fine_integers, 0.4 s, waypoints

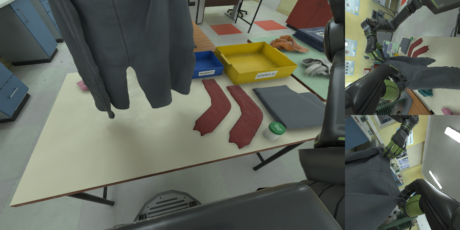R 541 -107 520, 68 7 -73, 43 77 47, 3, tips 15 42 122, 21 59 125, 4 60 124, -13 56 122, -27 57 109. L 547 141 511, 48 -7 -88, 32 94 10, 0, tips 12 -49 120, 25 -57 125, 4 -60 126, -13 -52 122, -27 -54 109. Base. Head -12 52. Camera 97 -16 516, 60 -13 -79, -21 -98 0
54096,-10659,51959,7955,22986,4002,274,1547,4165,12237,2107,5892,12541,401,5986,12418,-1262,5551,12210,-2724,5653,10948,54666,14097,51128,4657,25984,184,0,1247,-4917,11985,2523,-5674,12497,399,-6039,12632,-1299,-5232,12208,-2721,-5408,10949,0,0,0,-2080,9086

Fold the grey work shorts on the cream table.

54285,-10796,51898,7960,22980,4013,0,1603,4878,11937,2059,5157,12297,408,5792,12339,-1259,5596,12197,-2717,5649,10949,54863,13970,51105,4673,25999,207,0,2010,-7557,10309,1965,-3664,11571,483,-4560,11949,-1287,-5274,12199,-2714,-5404,10950,-560,230,0,-2076,9091
